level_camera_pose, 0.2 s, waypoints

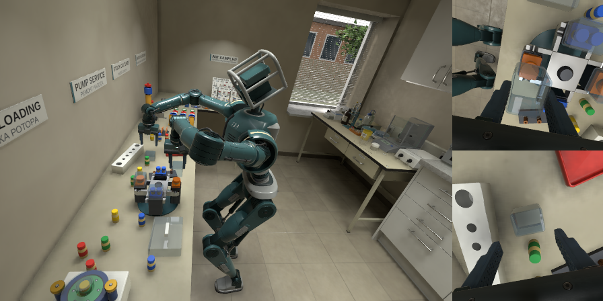R -375 646 1161, 0 100 0, 100 0 9, 74. L -142 551 818, 1 100 1, -99 1 -12, 46. Base. Camera 762, 7 48 88, 99 -14 0
R406662540500600500600500509074 L465638454501600501401501488046 B500500500

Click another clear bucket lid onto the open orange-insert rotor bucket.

R406661540500600500600500508074 L465640452501600501401501488039
